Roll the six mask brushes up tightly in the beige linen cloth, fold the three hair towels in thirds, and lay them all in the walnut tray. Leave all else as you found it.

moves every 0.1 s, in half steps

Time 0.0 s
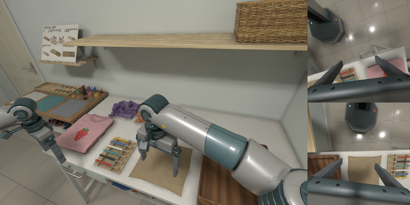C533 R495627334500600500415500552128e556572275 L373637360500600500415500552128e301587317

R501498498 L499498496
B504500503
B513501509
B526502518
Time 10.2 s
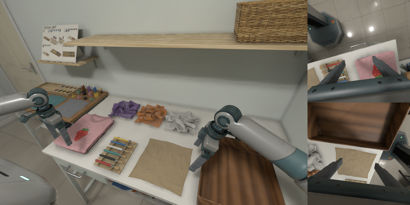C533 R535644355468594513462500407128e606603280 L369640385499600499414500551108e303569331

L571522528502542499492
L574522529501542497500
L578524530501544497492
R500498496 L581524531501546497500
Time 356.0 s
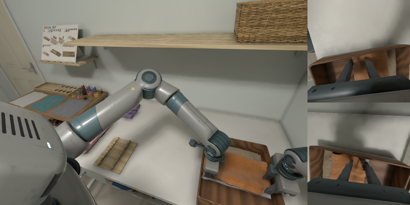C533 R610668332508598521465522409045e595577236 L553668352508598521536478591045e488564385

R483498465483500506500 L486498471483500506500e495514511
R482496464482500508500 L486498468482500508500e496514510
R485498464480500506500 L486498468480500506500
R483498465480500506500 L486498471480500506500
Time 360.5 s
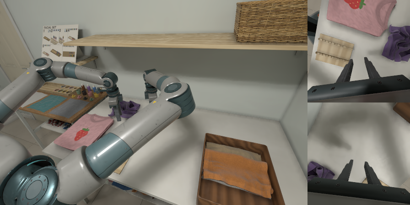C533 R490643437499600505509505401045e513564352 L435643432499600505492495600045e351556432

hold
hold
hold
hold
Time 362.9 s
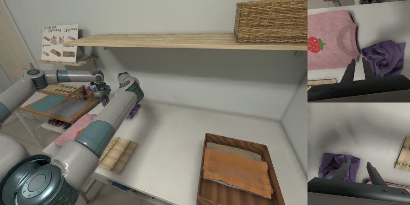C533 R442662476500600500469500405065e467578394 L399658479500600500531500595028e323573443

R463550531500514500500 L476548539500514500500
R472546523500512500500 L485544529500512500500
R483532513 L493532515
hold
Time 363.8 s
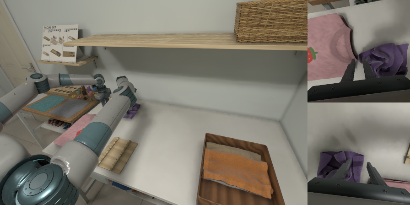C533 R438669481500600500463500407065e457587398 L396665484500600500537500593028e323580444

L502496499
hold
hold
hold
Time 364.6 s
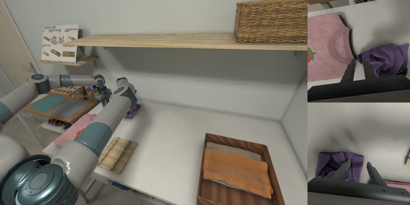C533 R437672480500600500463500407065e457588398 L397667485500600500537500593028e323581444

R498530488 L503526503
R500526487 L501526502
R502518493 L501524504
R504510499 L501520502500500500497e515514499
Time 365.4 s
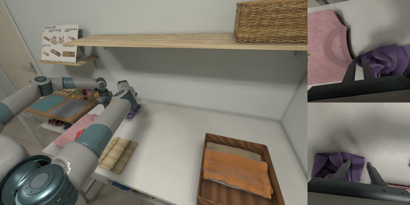C533 R438677480500600500463500407065e457592399 L397673486500600499537501593022e326585444

R502512499 L501520502
R502514499 L501522504502500499497
L502526506
L503528507
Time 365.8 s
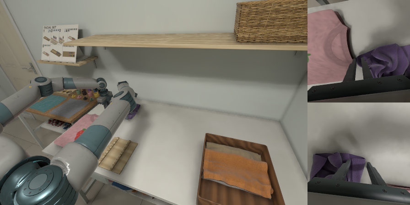C533 R438679480500600500463500407065e456593399 L397673486500600499537501593020e327586444

R500506500500500500500
Re491502504
hold
hold
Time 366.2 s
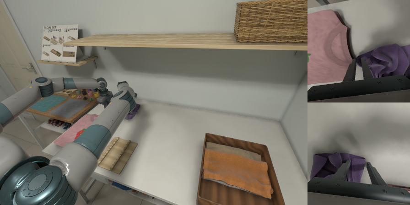C533 R438679480501600501463501407065e456593399 L397673486499600498537502593020e328586444

hold
hold
R499502498 L502516506
R500500500498500501507 L501502504
R501500502 L501490504
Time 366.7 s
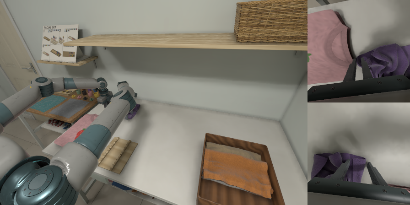C533 R438679481501600501462501407072e456593399 L397673486499600498537502593019e328586444

R501500504498500501509 L501478502506500498504
R501496502 L500468500
R503496501500500500506 L500460496504500499506
R503496501 L502456493
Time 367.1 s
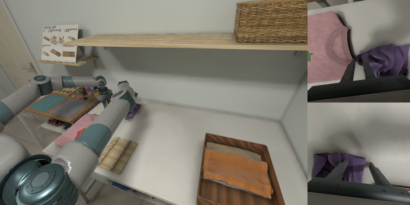C533 R438679482500600500462500407084e455593399 L398669487500600500537500593029e326583444

R503498503500500500496 L502456495500500500505
R502488499 L503460497e509482496
R500480494500500500493 L503466497e514482497
R498478488 L503476497e512490498
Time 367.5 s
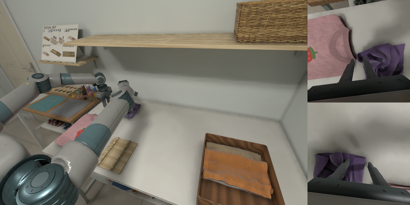C533 R439677482500600500462500407073e453593399 L398663487500600500537500593034e325580444

R498484484500500500492
R496494482
R498498484
R498502488
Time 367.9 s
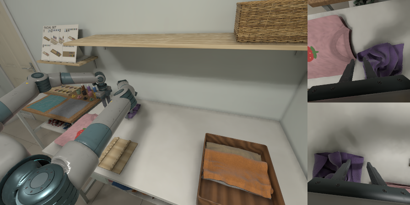C533 R438676480500600500462500407065e456590399 L398662487500600500537500593034e325579444

R498506490
R498510494
R499514496
R499516496
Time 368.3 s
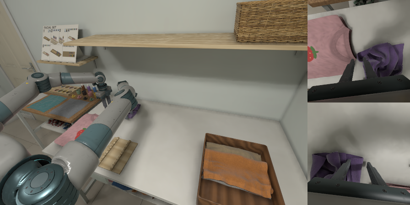C533 R438678480500600500462500407065e457591398 L398662487500600500537500593034e325579444

R500514496
R500510496
hold
hold
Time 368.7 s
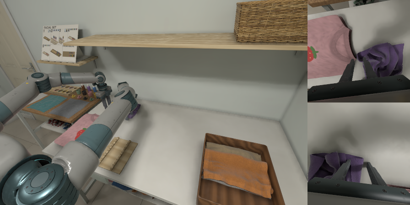C533 R438680480500600500462500407065e457593398 L398662487500600500537500593034e326579444

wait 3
R502498495
L500498496
hold
hold
L501498497
hold
hold
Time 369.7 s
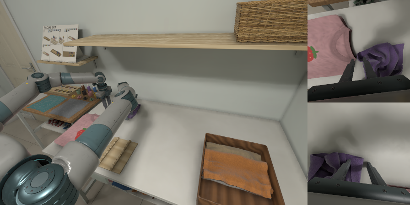C533 R438680480500600500462500407065e457593398 L398662486500600500537500593034e326579444

R502498495500500500509
R502498493500500500518
hold
R499496492
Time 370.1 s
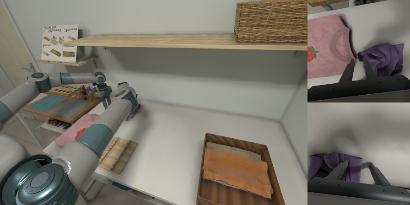C533 R438680479500600500462500407083e458592398 L398662486500600500537500593034e326579444

R499498492
R499502492
hold
R500502494500500500495
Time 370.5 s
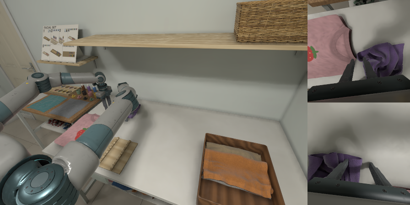C533 R438681479500600500462500407083e458592398 L398662486500600500537500593034e326579444

R499500492
R498498488500500500492
R497498486500500500492
R495496487500500500492
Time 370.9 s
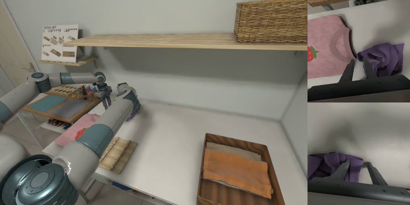C533 R438681477501600500462500407066e460592398 L398662486500600500537500593034e326579444

R495498487500500500493
R495498487500500500492
R494498485500500500492e502496499 Le508504499
R494496485501500502492e504494499
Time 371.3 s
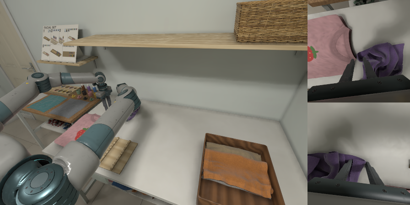C533 R437681476501600500463500407050e461591397 L398662486500600500537500593034e326579444

R494496485501500502493
R497498486500500500492
R497500486
R498498488500500500497
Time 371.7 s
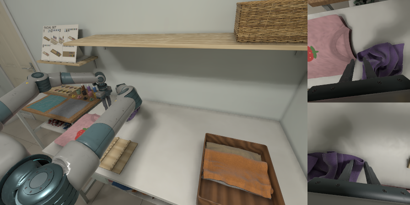C533 R436681474500600500463500407039e463589396 L398662486500600500537500593034e326578444

R496498491
hold
R498498494
hold
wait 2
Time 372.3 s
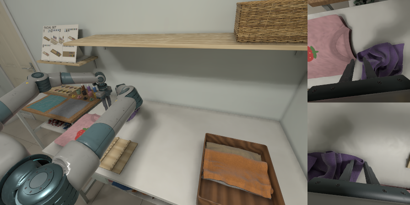C533 R436681473500600500462500407039e464588396 L398662486500600500537500593034e326578444

R500496494500500500492
R498496490
R498492490
R498490490500500500494
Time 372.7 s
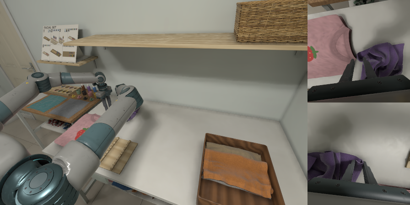C533 R435680472500600500462500407025e465588396 L398662486500600500537500593034e326578444

R499488492
R497486493500500500497
R497486493
R495484493500500500497
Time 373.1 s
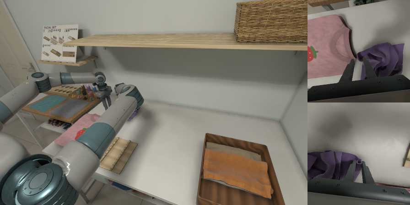C533 R435678472500600500462500407019e466586395 L398662486500600500537500593034e326578444

R495486491
R495486491500500500494
R495490491
R493492492
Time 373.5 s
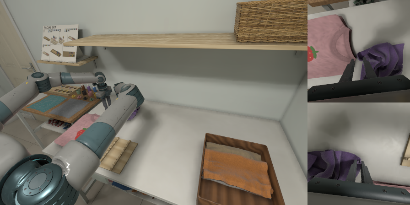C533 R434677471500600500462500407015e466585395 L398662486500600500537500593034e326578444

hold
hold
hold
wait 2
R501498497500500500494
